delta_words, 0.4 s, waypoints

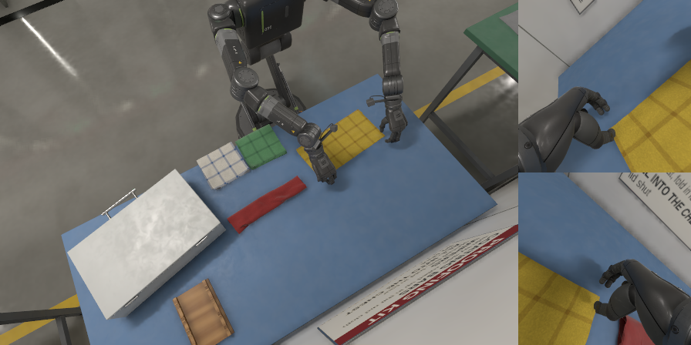R 199 1126 448, 4 100 2, 55 0 -83, 35, tips 15 22 124, 24 72 126, 6 72 126, -10 40 66, -21 39 59. L 470 1128 624, -4 100 -2, -40 0 92, 36, tips 15 -22 124, 24 -72 125, 6 -73 125, -10 -40 66, -22 -39 60. Base. Camera 2019, -6 92 38, 100 6 0

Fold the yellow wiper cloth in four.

R left 10 up 29 away 39 tipnear 1 cw 5 tipleft 2 open 4t500497500i500502500m500502500r500500499l500500500 L left 30 up 29 away 25 tipaway 1 ccw 5 tipright 2 open 4t500502500i500498500m500498500r500500500l500500500 B500500500
